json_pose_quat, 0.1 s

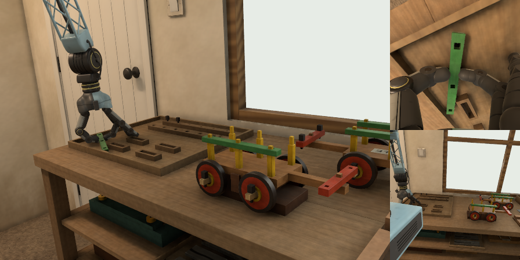R 622 273 837, 6 -2 -100, 95 -29 6, 13, tips 0 -20 157, 30 103 173, 0 16 160, -30 115 165. Camera 123 -890 1181, 60 76 -26, 77 -63 -6
{"arm": {"position": [0.622, 0.273, 0.837], "rotation": [0.025, 0.804, 0.593, 0.019], "gripper": 0.013, "thumb": [0.000, -0.020, 0.157], "index": [0.030, 0.103, 0.173], "middle": [0.000, 0.016, 0.160], "ring": [-0.030, 0.115, 0.165]}}

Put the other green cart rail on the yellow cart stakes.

{"arm": {"position": [0.621, 0.273, 0.857], "rotation": [0.021, 0.806, 0.591, 0.015], "gripper": 0.000, "thumb": [0.000, -0.011, 0.152], "index": [0.030, 0.100, 0.175], "middle": [0.000, 0.002, 0.153], "ring": [-0.030, 0.109, 0.169]}}
